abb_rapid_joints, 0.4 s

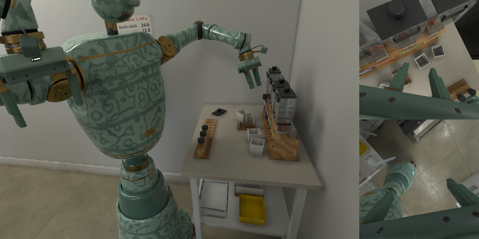R joints -36 99 85 132 -119 156 173, 249 -341 456, 0 0 -100, 0 -100 0, 110. L joints 31 101 -33 117 111 -66 24, 409 454 281, 39 -11 -91, -27 -96 0, 42. Torso joints 388. Base. Camera 730 -490 610, -58 68 -45, 79 61 -10
T_ROB_R: MoveAbsJ [-36.0,98.5,84.8,132.3,-119.2,155.6,172.8], vmax, fine, tool0;
T_ROB_R: g_MoveTo 110.0;
T_ROB_L: MoveAbsJ [30.8,101.1,-33.0,116.9,111.3,-65.6,24.1], vmax, fine, tool0;
T_ROB_L: g_MoveTo 42.1;
Set_torso [388.4];
Set_base [0.0,0.0,0.0];

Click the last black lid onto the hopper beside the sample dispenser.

T_ROB_R: MoveAbsJ [-36.0,98.6,84.8,132.2,-119.4,155.8,172.6], vmax, fine, tool0;
T_ROB_L: MoveAbsJ [34.8,118.1,-60.6,124.5,101.7,-36.5,17.9], vmax, fine, tool0;
Set_base [0.1,-0.1,0.0];
